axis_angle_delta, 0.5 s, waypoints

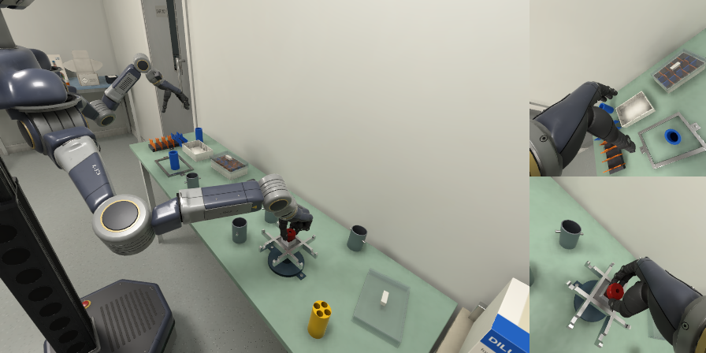R 535 -539 128, 0 1 -100, 99 13 0, 27, tips 13 25 124, 25 66 126, 6 68 125, -10 40 61, -21 40 55. L 546 301 292, 0 0 -100, -100 0 0, 96, tips 15 12 123, 21 -106 124, 4 -106 125, -13 -107 122, -28 -104 102. Base. Camera 99 -908 657, 56 65 -51, 77 -63 5

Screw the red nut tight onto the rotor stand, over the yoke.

right position: 0.0 0.0 0.1; rotation: 0.00 0.00 -1.00 43.5; gripper: 1.1; thumb: 0.7 2.4 -0.8; index: -0.3 -1.6 -0.5; middle: 0.0 -1.2 -0.5; ring: 0.0 0.1 -0.3; little: 0.0 0.1 -0.3
left position: 0.0 0.0 0.0
base: 0.0 0.0 0.0
